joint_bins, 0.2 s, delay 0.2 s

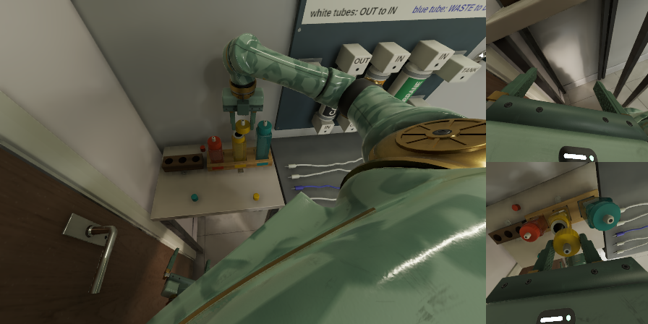R joints 56 56 -48 108 121 -132 -51, 437 -317 1032, 0 0 -100, -62 -79 0, 48. L joints -20 9 -26 83 127 -17 22, 285 34 726, 68 -62 -39, -73 -52 -46, 110. Torso joints 400. Base. Head -39 54. Camera 103 -46 1427, 46 -37 -81, -63 -78 0

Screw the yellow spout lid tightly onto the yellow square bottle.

118 117 144 123 127 111 68 87 128 128 129 127 128 127 128 255 129 128 128 128 128 128
